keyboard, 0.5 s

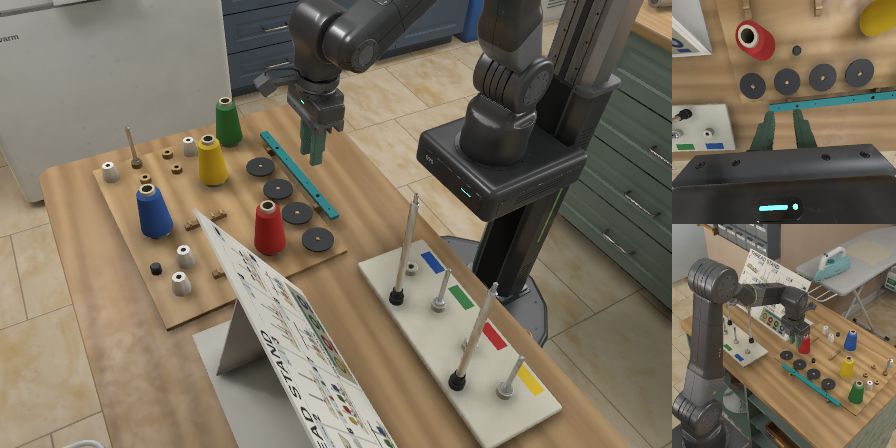R -19 603 758, -6 100 -4, -49 1 87, 24. Base. Camera 764, 3 72 70, 100 -4 0

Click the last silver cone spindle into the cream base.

> a116 r2 w46 k1 q1 j1
